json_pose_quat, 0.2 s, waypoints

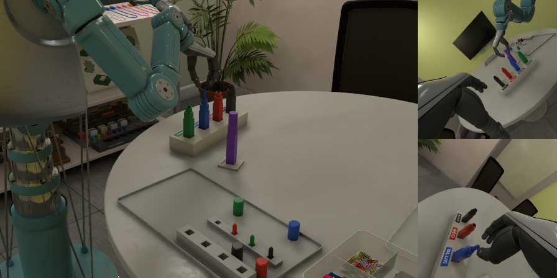R 468 -216 195, 4 -7 -100, 98 -20 5, 20, tips 15 29 124, 21 64 125, 4 65 125. L 592 103 234, 4 -26 -97, -17 95 -26, 96, tips 15 12 123, 21 -106 124, 4 -106 125. Base. Camera -444 -1375 747, 56 69 -45, 78 -62 2
{"right": {"position": [0.468, -0.216, 0.195], "rotation": [0.040, 0.774, 0.632, -0.007], "gripper": 0.020, "thumb": [0.015, 0.029, 0.124], "index": [0.021, 0.064, 0.125], "middle": [0.004, 0.065, 0.125]}, "left": {"position": [0.592, 0.103, 0.234], "rotation": [0.010, -0.085, 0.988, -0.131], "gripper": 0.096, "thumb": [0.015, 0.012, 0.123], "index": [0.021, -0.106, 0.124], "middle": [0.004, -0.106, 0.125]}, "base": [0.000, 0.000, 0.000]}

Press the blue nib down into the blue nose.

{"right": {"position": [0.477, -0.219, 0.194], "rotation": [0.022, 0.775, 0.632, -0.001], "index": [0.021, 0.065, 0.125], "middle": [0.004, 0.065, 0.126]}}
